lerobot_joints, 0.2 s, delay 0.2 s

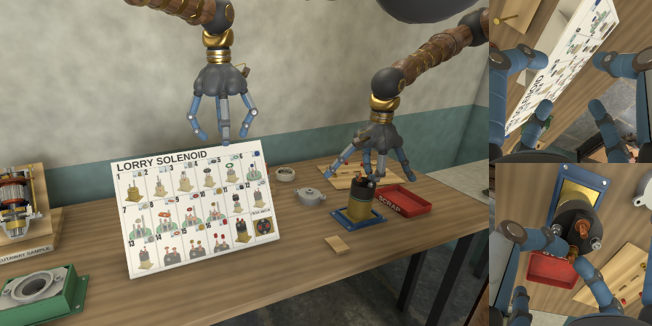R joints 31 83 -118 132 -115 75 -48, 405 -46 148, 0 0 -100, 91 -42 0, 15, tips 0 -16 163, 129 0 171, 0 18 163, -123 0 175. L joints 78 98 -99 129 -90 78 -49, 505 384 319, 0 0 -100, -17 -99 0, 83, tips 0 51 179, 52 0 179, 0 -51 178, -52 0 179. Torso joints 456. Base. Camera -191 553 569, 86 -28 -43, -32 -95 -3
{"right_j1.pos": 30.7, "right_j2.pos": 82.6, "right_j3.pos": -118.1, "right_j4.pos": 132.2, "right_j5.pos": -115.3, "right_j6.pos": 75.1, "right_j7.pos": -48.3, "right_grip.pos": 8, "right_thumb_x.pos": 0.0, "right_thumb_y.pos": -16.4, "right_thumb_z.pos": 162.6, "right_index_x.pos": 129.2, "right_index_y.pos": 0.0, "right_index_z.pos": 170.8, "right_middle_x.pos": -0.4, "right_middle_y.pos": 18.4, "right_middle_z.pos": 163.3, "right_ring_x.pos": -122.5, "right_ring_y.pos": 0.0, "right_ring_z.pos": 175.1, "left_j1.pos": 78.3, "left_j2.pos": 97.7, "left_j3.pos": -98.9, "left_j4.pos": 129.4, "left_j5.pos": -89.8, "left_j6.pos": 78.3, "left_j7.pos": -49.1, "left_grip.pos": 43, "left_thumb_x.pos": 0.0, "left_thumb_y.pos": 51.4, "left_thumb_z.pos": 179.2, "left_index_x.pos": 51.7, "left_index_y.pos": 0.2, "left_index_z.pos": 178.8, "left_middle_x.pos": 0.2, "left_middle_y.pos": -51.3, "left_middle_z.pos": 178.4, "left_ring_x.pos": -51.6, "left_ring_y.pos": 0.3, "left_ring_z.pos": 179.0, "t1.pos": 455.9, "forward.pos": 0.0, "left.pos": 0.0, "turn_left.pos": 0.0}

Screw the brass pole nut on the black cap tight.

{"right_j1.pos": 26.2, "right_j2.pos": 90.9, "right_j3.pos": -123.0, "right_j4.pos": 132.4, "right_j5.pos": -113.3, "right_j6.pos": 65.6, "right_j7.pos": -92.7, "right_grip.pos": 10, "right_thumb_x.pos": 0.0, "right_thumb_y.pos": -18.6, "right_thumb_z.pos": 162.6, "right_index_x.pos": 134.2, "right_index_y.pos": 0.0, "right_index_z.pos": 167.3, "right_middle_x.pos": 0.8, "right_middle_y.pos": 19.6, "right_middle_z.pos": 162.8, "right_ring_x.pos": -131.4, "right_ring_y.pos": 0.0, "right_ring_z.pos": 169.7, "left_j1.pos": 78.3, "left_j2.pos": 97.7, "left_j3.pos": -98.8, "left_j4.pos": 129.4, "left_j5.pos": -89.8, "left_j6.pos": 78.3, "left_j7.pos": -49.1, "left_grip.pos": 43, "left_thumb_x.pos": 0.0, "left_thumb_y.pos": 51.4, "left_thumb_z.pos": 179.3, "left_index_x.pos": 51.2, "left_index_y.pos": 0.2, "left_index_z.pos": 178.7, "left_middle_x.pos": 0.2, "left_middle_y.pos": -51.1, "left_middle_z.pos": 178.4, "left_ring_x.pos": -51.7, "left_ring_y.pos": 0.3, "left_ring_z.pos": 178.9, "t1.pos": 455.8, "forward.pos": 0.1, "left.pos": -0.1, "turn_left.pos": 0.0}
